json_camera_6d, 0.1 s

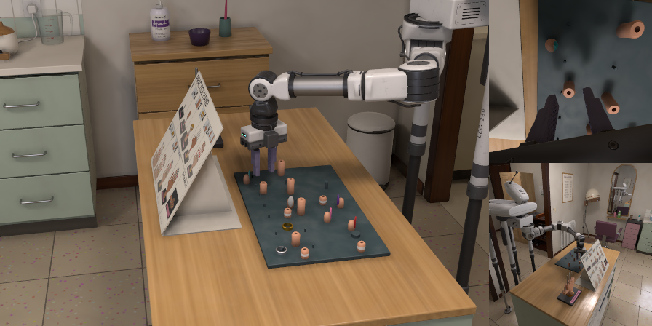R 49 15 1702, 1 90 43, 87 -22 44, 34. Base. Camera 825, 0 -90 -43
{"arm": {"position": [0.049, 0.015, 1.702], "rotation": [-0.492, -0.373, 0.786, 0.870, -0.217, 0.442], "gripper": 0.034}, "base": [0.000, 0.000, 0.000]}

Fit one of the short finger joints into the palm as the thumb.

{"arm": {"position": [0.049, 0.027, 1.701], "rotation": [-0.493, -0.370, 0.788, 0.870, -0.215, 0.443], "gripper": 0.034}, "base": [0.000, 0.000, 0.000]}
